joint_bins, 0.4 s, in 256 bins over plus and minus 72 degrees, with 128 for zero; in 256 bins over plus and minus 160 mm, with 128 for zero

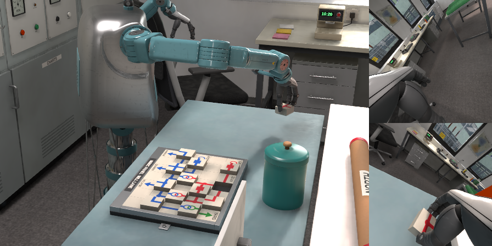R joints 105 54 -113 83 104 -39 -10, 580 -298 88, 0 0 -100, 83 56 0, 44, tips 15 14 124, 21 73 125, 4 73 125. L joints 3 60 34 137 60 -106 37, 353 422 181, 0 0 -100, -97 -26 0, 96, tips 15 12 123, 21 -106 124, 4 -106 125. Torso joints 373. Base. Camera -210 -1995 789, 21 90 -39, 97 -23 1

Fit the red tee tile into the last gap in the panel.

140 145 116 152 93 129 178 78 128 128 128 128 128 128 128 128 128 128 128 128 128 128 128 128 255 128 128 128 128 128 128 128 128 128 128 128 128 128
